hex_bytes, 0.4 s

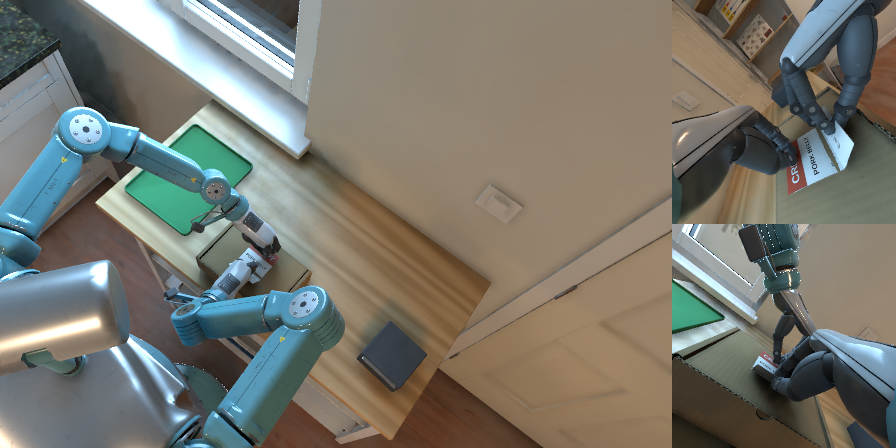R -58 1218 421, 19 90 39, 59 -43 68, 0, tips 16 39 123, 20 50 125, 4 51 125. L -11 1226 480, 19 98 -10, -86 21 46, 0, tips 15 -41 124, 21 -51 126, 4 -49 125. Base. Camera 1318, 12 90 42, 99 -13 0

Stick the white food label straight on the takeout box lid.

800800800800800800FFF80080080080080080080080080080081483B7EC7F3801FFF80B7567BC7E986F7D07FE8347E5800800800
